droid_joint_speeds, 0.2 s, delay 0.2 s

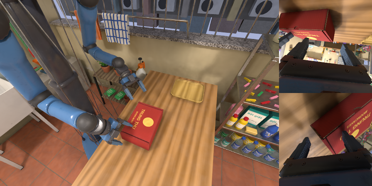R joints 4 -19 118 26 -74 11, 408 -143 968, 43 39 -81, 17 85 50, 94. L joints -18 -34 129 8 -43 -8, 379 94 1028, 72 -34 -60, 41 91 -3, 94. Torso joints 830. Base. Camera 631 -379 1574, -32 63 -71, 91 41 -5

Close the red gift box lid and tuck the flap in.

[0.00, -0.01, 0.00, 0.00, 0.01, 0.00, 0.00, 0.02, -0.01, 0.02, -0.02, -0.03, 0.00, 0.00, 0.000, 0.000, 0.000, 0.00]
